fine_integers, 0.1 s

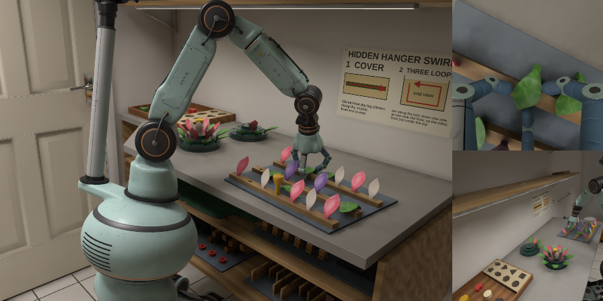R 305 -327 26, 23 3 -97, -34 -93 -11, 47, tips 0 -32 132, 27 16 133, -27 16 133. Base. Camera -830 -818 499, 77 55 -32, 59 -81 2
30541,-32710,2590,-30019,5518,-3443,4675,0,-3157,13246,2698,1579,13297,-2688,1600,13284,0,0,0

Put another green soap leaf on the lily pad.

30545,-32713,2621,-30024,5510,-3455,3906,0,-2657,13246,2198,1279,13297,-2188,1300,13284,1,18,-4
